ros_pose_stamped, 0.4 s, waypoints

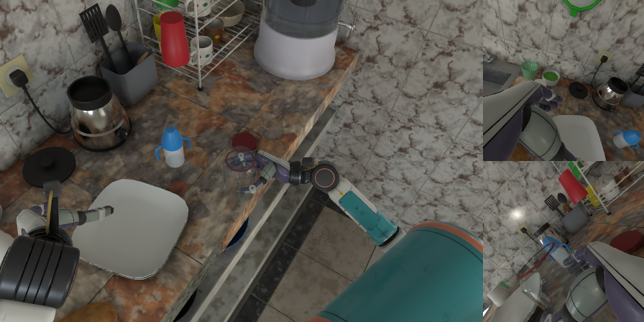R 577 99 70, -24 95 -18, 97 25 0, 79, tips 16 2 122, 21 99 120, 4 93 123, -12 93 119, -28 92 103. L 393 421 311, 62 -45 -64, -38 -89 26, 93, tips 15 10 122, 21 -103 119, 4 -105 123, -13 -106 119, -28 -101 98. Camera 3 248 886, 60 -16 -79, -22 -97 4
right_pose: {position: {x: 0.5775, y: 0.0991, z: 0.0701}, orientation: {x: -0.471, y: -0.605, z: -0.393, w: 0.508}}
right_gripper: {position: 0.0786}
right_thumb: {thumb_x: 0.0156, thumb_y: 0.0021, thumb_z: 0.1220}
right_index: {index_x: 0.0212, index_y: 0.0989, index_z: 0.1204}
right_middle: {middle_x: 0.0041, middle_y: 0.0927, middle_z: 0.1229}
right_ring: {ring_x: -0.0124, ring_y: 0.0932, ring_z: 0.1195}
right_little: {little_x: -0.0281, little_y: 0.0922, little_z: 0.1031}
left_pose: {position: {x: 0.3928, y: 0.4214, z: 0.3114}, orientation: {x: 0.896, y: -0.131, z: 0.375, w: 0.199}}
left_gripper: {position: 0.0931}
left_thumb: {thumb_x: 0.0150, thumb_y: 0.0097, thumb_z: 0.1220}
left_index: {index_x: 0.0213, index_y: -0.1034, index_z: 0.1191}
left_middle: {middle_x: 0.0040, middle_y: -0.1049, middle_z: 0.1229}
left_ring: {ring_x: -0.0126, ring_y: -0.1056, ring_z: 0.1194}
left_little: {little_x: -0.0284, little_y: -0.1015, little_z: 0.0984}

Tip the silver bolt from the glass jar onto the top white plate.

right_pose: {position: {x: 0.5776, y: 0.0989, z: 0.0700}, orientation: {x: -0.471, y: -0.605, z: -0.393, w: 0.508}}
right_gripper: {position: 0.0606}
right_thumb: {thumb_x: 0.0188, thumb_y: 0.0536, thumb_z: 0.1085}
right_index: {index_x: 0.0201, index_y: 0.0728, index_z: 0.1239}
right_middle: {middle_x: 0.0040, middle_y: 0.0716, middle_z: 0.1209}
right_ring: {ring_x: -0.0125, ring_y: 0.0843, ring_z: 0.1203}
right_little: {little_x: -0.0283, little_y: 0.0891, little_z: 0.1037}
left_pose: {position: {x: 0.3930, y: 0.4217, z: 0.3113}, orientation: {x: 0.896, y: -0.131, z: 0.375, w: 0.199}}
